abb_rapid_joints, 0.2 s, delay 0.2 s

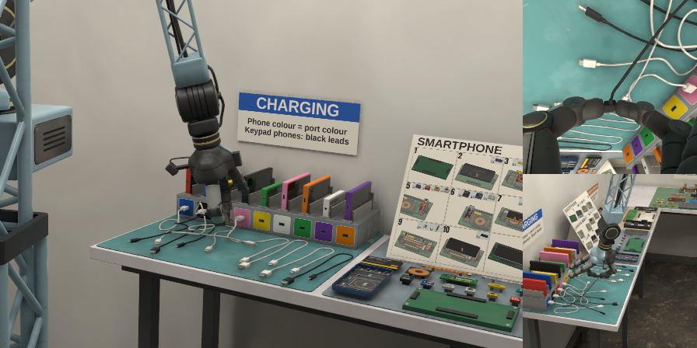R joints 17 48 -9 116 -36 3 14, 625 -299 69, 17 -23 -96, 99 0 17, 11, tips 0 -18 158, 30 126 156, 0 16 161, -30 127 155. Torso joints 644. Camera -938 -542 495, 97 10 -20, 12 -99 5
MoveAbsJ [17.0,48.3,-9.0,115.8,-35.7,2.8,14.2], vmax, fine, tool0;
g_MoveTo 11.2;
Set_thumb [0.0,-18.2,158.0];
Set_index [30.3,125.8,156.0];
Set_middle [0.0,16.3,160.7];
Set_ring [-30.3,126.5,155.3];
Set_torso [644.0];

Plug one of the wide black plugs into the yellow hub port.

MoveAbsJ [13.2,51.0,-18.5,116.3,-50.5,-17.7,0.7], vmax, fine, tool0;
g_MoveTo 0.0;
Set_thumb [0.0,-15.3,156.6];
Set_index [30.3,126.3,155.7];
Set_middle [0.0,12.5,158.9];
Set_ring [-30.3,125.8,155.5];
